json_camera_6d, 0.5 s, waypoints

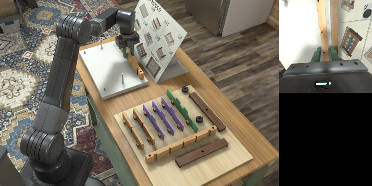R -58 -201 1544, 1 66 75, 90 -33 28, 32. Base. Camera 1084, -1 -67 -75
{"arm": {"position": [-0.058, -0.201, 1.544], "rotation": [-0.427, -0.675, 0.601, 0.904, -0.326, 0.276], "gripper": 0.032}, "base": [0.000, 0.000, 0.000]}

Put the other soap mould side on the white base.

{"arm": {"position": [-0.033, -0.207, 1.453], "rotation": [-0.504, -0.644, 0.575, 0.863, -0.377, 0.335], "gripper": 0.038}, "base": [0.000, -0.001, 0.000]}
